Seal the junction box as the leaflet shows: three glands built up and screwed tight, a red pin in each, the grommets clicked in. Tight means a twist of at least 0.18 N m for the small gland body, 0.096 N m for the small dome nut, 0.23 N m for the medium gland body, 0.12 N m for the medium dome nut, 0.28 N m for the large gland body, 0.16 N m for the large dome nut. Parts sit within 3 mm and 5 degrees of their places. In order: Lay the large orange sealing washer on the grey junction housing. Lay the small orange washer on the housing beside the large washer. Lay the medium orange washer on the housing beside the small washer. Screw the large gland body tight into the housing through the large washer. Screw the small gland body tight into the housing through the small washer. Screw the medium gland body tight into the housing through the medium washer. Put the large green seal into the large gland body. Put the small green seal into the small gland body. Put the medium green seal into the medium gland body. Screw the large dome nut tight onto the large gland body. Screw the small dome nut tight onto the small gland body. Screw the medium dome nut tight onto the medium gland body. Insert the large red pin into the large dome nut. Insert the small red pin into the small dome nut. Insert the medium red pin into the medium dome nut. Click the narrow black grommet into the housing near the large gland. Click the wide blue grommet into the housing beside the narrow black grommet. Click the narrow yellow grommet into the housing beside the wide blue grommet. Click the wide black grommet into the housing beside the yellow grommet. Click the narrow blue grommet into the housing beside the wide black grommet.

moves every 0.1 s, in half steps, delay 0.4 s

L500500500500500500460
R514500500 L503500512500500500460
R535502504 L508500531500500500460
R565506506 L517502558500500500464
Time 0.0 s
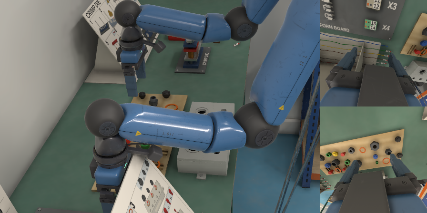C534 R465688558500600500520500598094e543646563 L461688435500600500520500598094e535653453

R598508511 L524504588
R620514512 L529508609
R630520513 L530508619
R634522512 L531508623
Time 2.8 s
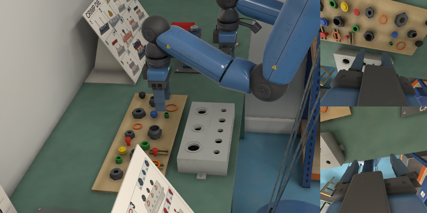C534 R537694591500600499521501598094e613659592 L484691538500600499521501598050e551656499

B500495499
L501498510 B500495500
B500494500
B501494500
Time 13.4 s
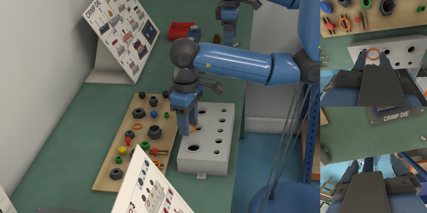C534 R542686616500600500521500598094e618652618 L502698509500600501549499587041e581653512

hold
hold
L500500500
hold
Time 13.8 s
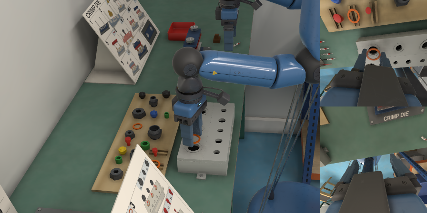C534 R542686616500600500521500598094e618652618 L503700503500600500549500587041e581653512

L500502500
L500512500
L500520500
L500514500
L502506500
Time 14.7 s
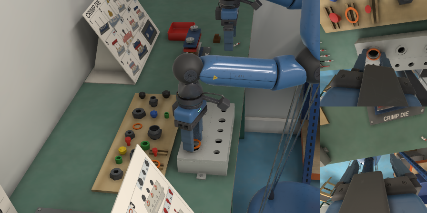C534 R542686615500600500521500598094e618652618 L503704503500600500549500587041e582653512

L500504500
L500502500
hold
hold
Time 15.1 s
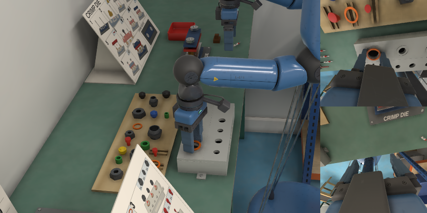C534 R542686616500600500521500598094e618652618 L503705503500600500549500587041e582653512

L500502500500500500514
L500502500500500500506
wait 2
L500496500
L500488500
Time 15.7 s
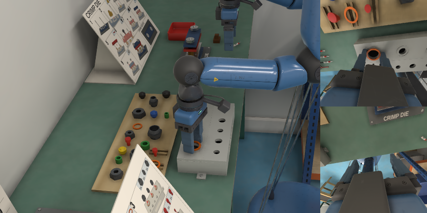C534 R542686616500600500521500598094e618652618 L503705503500600500549500587044e582653512

L491482509500496500500
L473482527500490500500
L452492550500480500500
L430498571500468500500
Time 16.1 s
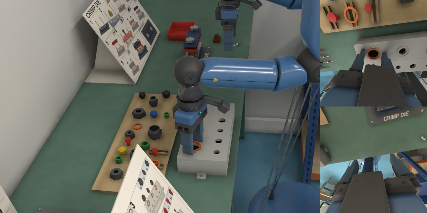C534 R541686615500600500521500598094e618652618 L503705503500600500549500587048e582653512

L418500585500458500500
L412502591500454500500
L410504591502454502500
L410502591502454502500
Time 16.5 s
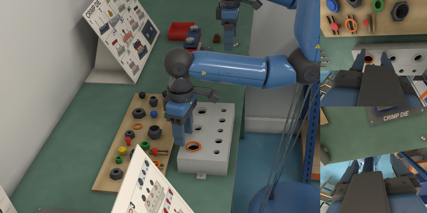C534 R542686615500600500521500598094e618652618 L493702514500600500535500594047e572653512

L423502582502454500500
L439506564500456502500
L457510544500464502500
L475512525502478502500
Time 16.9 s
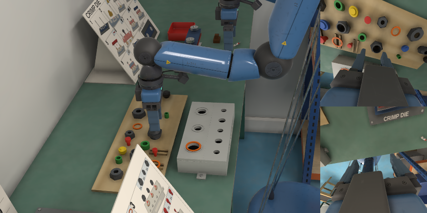C534 R541686615500600500521500598094e618652618 L473703534500600500500500600047e551648518

L489512511502488502500
L496510502
hold
L500502498500500500500
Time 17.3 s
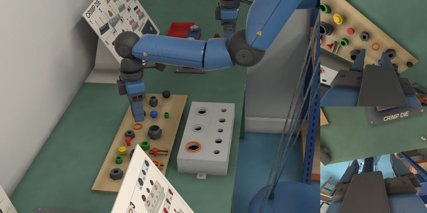C534 R542686616500600500521500598094e618652618 L463705545500600500473500596047e540643523

hold
hold
hold
L502514500
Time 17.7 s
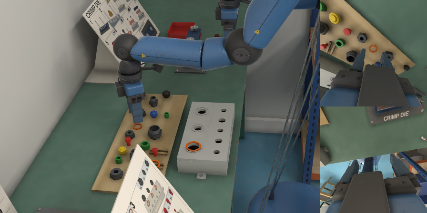C534 R542686615500600500521500598094e618652618 L462707545500600500471500596047e539643523

L504530500
L502534500
L500530500
L500522500
L500514500
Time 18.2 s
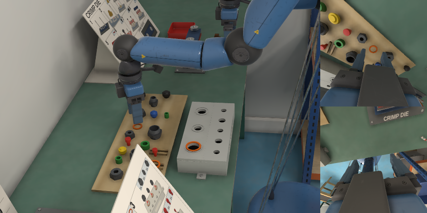C534 R542686616500600500521500598094e618652618 L462709545500600500471500596047e539643523

L500506500
hold
hold
L500500500500500500479
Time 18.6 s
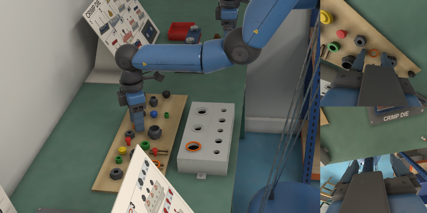C534 R542686616500600500521500598094e618652618 L463715545500600500471500596047e538642524

hold
hold
hold
hold
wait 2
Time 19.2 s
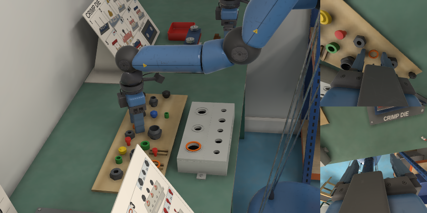C534 R542686616500600500521500598094e618652618 L463716545500600500471500596042e538642524

L500500498500500500496
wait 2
L500500500
L500494500
L500482500
L502464500
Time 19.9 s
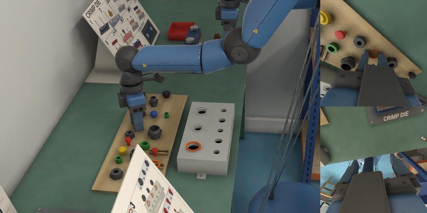C534 R542686616500600500521500598094e618652618 L463716545500600500471500596029e538642524

L504446500
L525440489
L563446470
L595466454
L611486448
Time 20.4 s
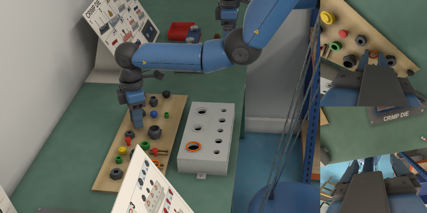C534 R542686615500600500521500598094e618652618 L463710545500600500471500596029e540643523

L616498446
L616502446
L601504453
L578508464
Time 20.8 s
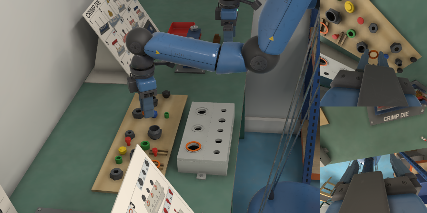C534 R541686616500600500521500598094e618652618 L478700538499600500471499596029e559650517

L555510475
L532512484
L515512492
L508510497
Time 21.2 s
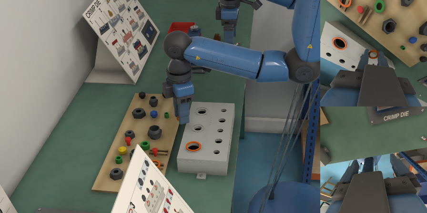C534 R542686615500600500521500598094e618652618 L501700527499600500471499596029e581653511

L502506500
L500502500
hold
hold
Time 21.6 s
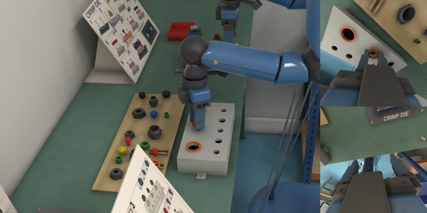C534 R542686616500600500521500598094e618652618 L508703524500600500471500596029e586653511

L500504500
L500508500
L500508500
L500506500
hold
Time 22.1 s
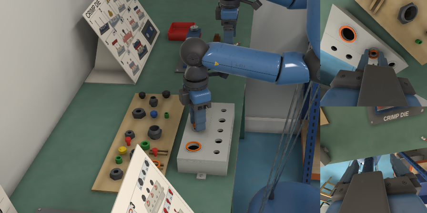C534 R542686616500600500521500598094e618652618 L508704524500600500471500596029e586653511

L500502500
hold
hold
L500502500500500500515
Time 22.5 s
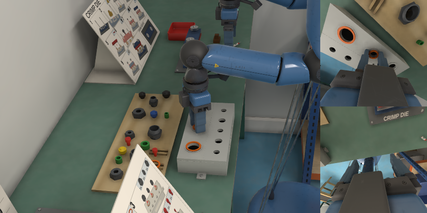C534 R542686616500600500521500598094e618652618 L508705524500600500471500596029e586653511

L500502500500500500514
hold
hold
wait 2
L500496500
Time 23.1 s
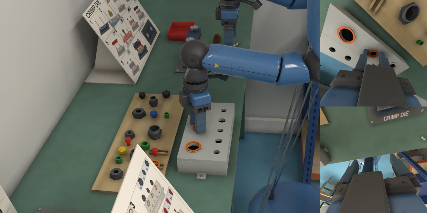C534 R542686616500600500521500598094e618652618 L508705524500600500471500596044e586653511

L500488500
L491484491500498500500
L473484477500494500500
L449488458500490500500
L426494438500484500500
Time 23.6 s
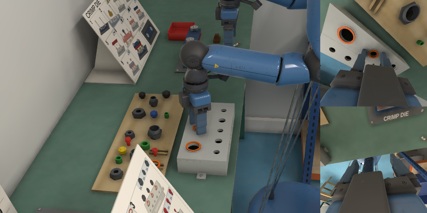C534 R542686615500600500521500598094e618652618 L508705524500600500471500596043e586653511

L413498428500480500500
L408500425500480500500
L417502430498480500500
L437506445498480500500
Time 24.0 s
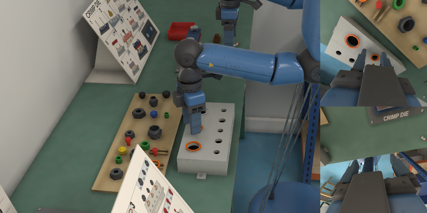C534 R542686616500600500521500598094e618652618 L499702517500600500465500594043e576653512

L459508465498482500500
L477510481500488500500
L489510491500494502500
L496508498
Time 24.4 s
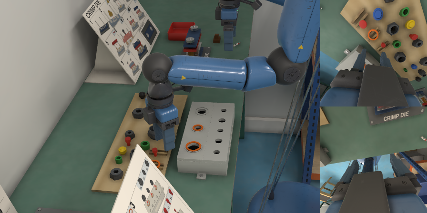C534 R541686615500600500521500598094e618652618 L480702501500600500451500587043e558651509

L500506500
hold
hold
hold
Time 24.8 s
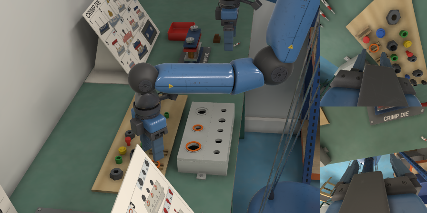C534 R542686615500600500521500598094e618652618 L476705497500600500444500583043e555650508

L500514500
L500528502
L500532502
L500530500
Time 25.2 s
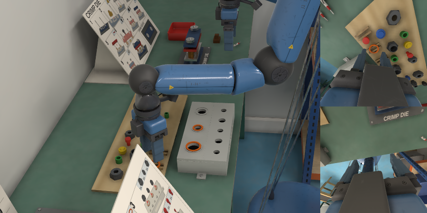C534 R542686615500600500521500598094e618652618 L476705497500600500445500583043e555650508

L500524500
L500514500
L500506500
hold
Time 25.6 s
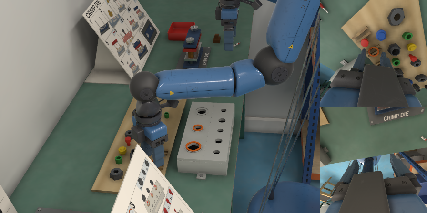C534 R542686616500600500521500598094e618652618 L476712498500600500445500583043e555650508

hold
L500500500500500500488
hold
hold
hold
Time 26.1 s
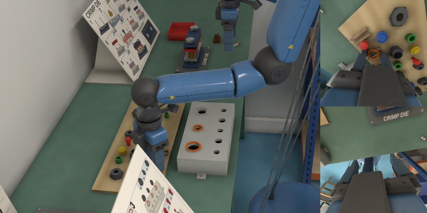C534 R542686616500600500521500598094e618652618 L476714498500600500445500583043e555650508

hold
hold
L502500500500500500497
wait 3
L500488500
L500474500
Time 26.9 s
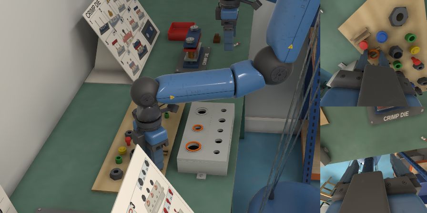C534 R542686616500600500521500598094e618652618 L476714498500600500445500583034e555650508

L502456502
L507444509
L529448539
L553462570
L567480587
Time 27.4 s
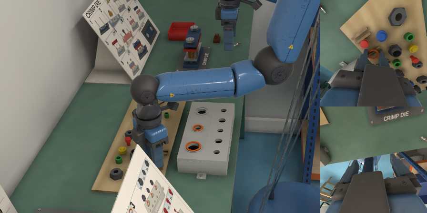C534 R542686615500600500521500598094e618652618 L476710498500600500445500583034e556650508

L572494594
L574502596
L574504596
L572504594
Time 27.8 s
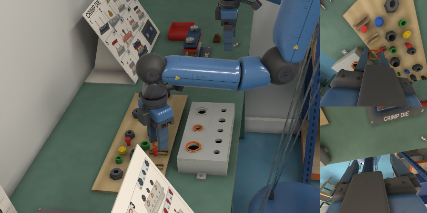C534 R541686615500600500521500598094e618652618 L484700508499600500445500583034e565652512

L569504588
L555506570
L538508550
L524510531
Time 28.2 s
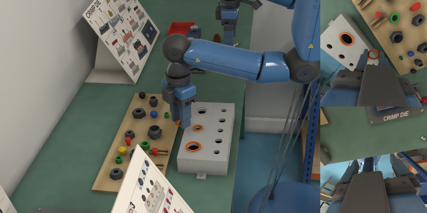C534 R542686616500600500521500598094e618652618 L500700529499600499445500583034e579653512

L512512519
L505510507
L502506502
L500504502
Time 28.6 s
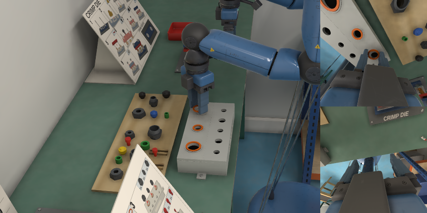C534 R542686616500600500521500598094e618652618 L511701543500600500445500583034e583653510

hold
L500500500
hold
hold
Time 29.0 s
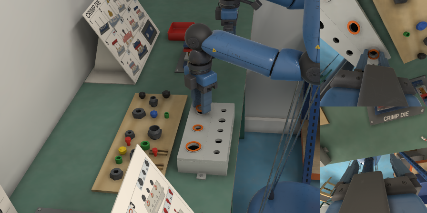C534 R542686615500600500521500598094e618652618 L512703545500600500445500583034e583653510

L500504500
L500506500
L500506500
L500506500
L500504500
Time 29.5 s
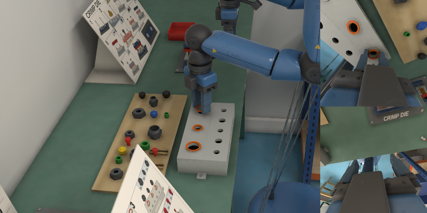C534 R542686616500600500521500598094e618652618 L512704545500600500445500583034e583653510

L500502500
L500502500
hold
hold
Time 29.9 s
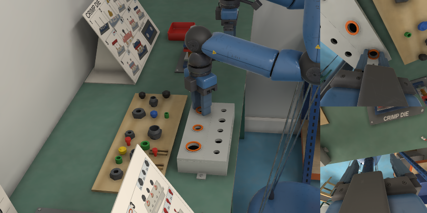C534 R542686616500600500521500598094e618652618 L512705545500600500445500583034e583653510

L500502500500500500514
hold
hold
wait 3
L502496500
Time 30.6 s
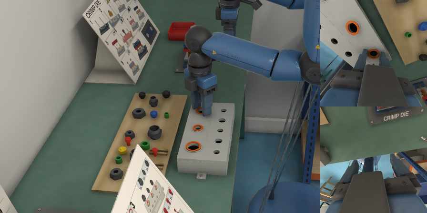C534 R542686615500600500521500598094e618652618 L512705545500600500445500583048e583653510

L502488500
L489484495500494500500
L466486488500484500500
L439492477500470500500
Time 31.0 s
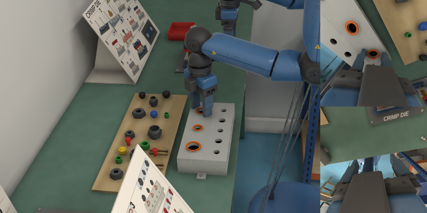C534 R542686616500600500521500598094e618652618 L512705545500600500445500583048e583653510

L416498468500456500500
L401504464500448500500
L394506460500446500500
L409506465498446500500
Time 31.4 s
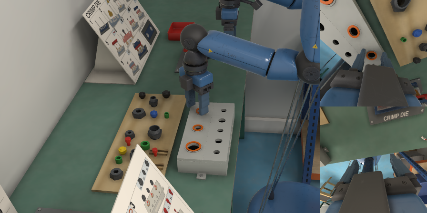C534 R542686616500600500521500598094e618652618 L505702542500600500434500576048e578653512

L432508474498446500500
L458510483500454502500
L477510491500470502500
L490510497498486502500
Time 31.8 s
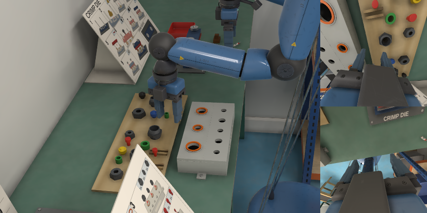C534 R541686616500600500521500598094e618652618 L483704534501600500410501543048e560651516

L496508498
L500506500500498500500
hold
hold
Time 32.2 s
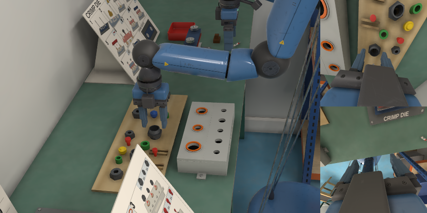C534 R542686615500600500521500598094e618652618 L476706531500600500402500519048e555650516

hold
L500514500
L500528500
L500526500
L500518500
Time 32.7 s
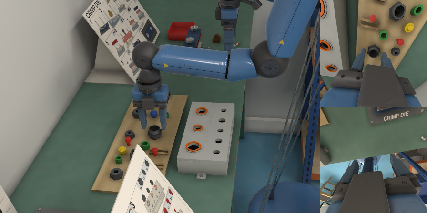C534 R542686615500600500521500598094e618652618 L476707531500600500402500518048e555650516

L500510500
hold
hold
hold
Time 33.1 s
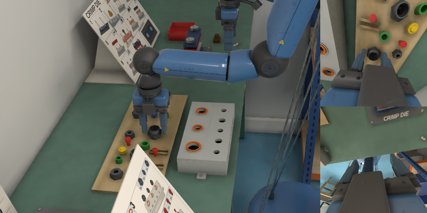C534 R542686616500600500521500598094e618652618 L476712531500600500402500518048e555649517

L500500500500500500460
L500500500500500500460
L500500500500500500460
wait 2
L500498500500500500461
hold
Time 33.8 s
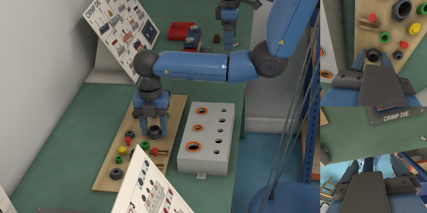C534 R542686616500600500521500598094e618652618 L476713531500600500402500518048e554649517

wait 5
L502488500
L502474500
L500454500
L505440493500494500500
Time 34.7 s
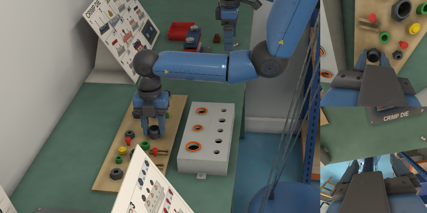C534 R542686616500600500521500598094e618652618 L476713531500600500402500518038e554649517

L527442473500470500500
L550456450500444498500
L566476432500420498500
L573492425500404500500
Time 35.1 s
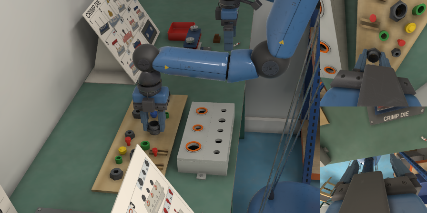C534 R542686616500600500521500598094e618652618 L476705531500600500402500518038e555650516

L574500427500398500500
L566504432500398498500
L552506445498400498500
L536508463498406498500
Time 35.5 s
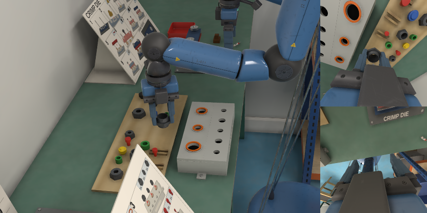C534 R542686616500600500521500598094e618652618 L488697519500600500405500470038e569652512

L523508477500428498500
L514510486500454500500
L507510493498476500500
L502508498
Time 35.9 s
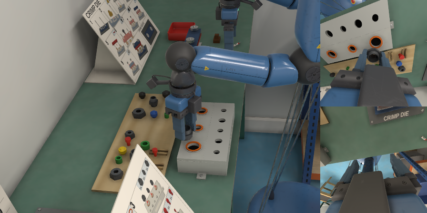C534 R542686615500600500521500598094e618652618 L501698506500600500453500412038e580653512

L500504500
hold
hold
L502502500
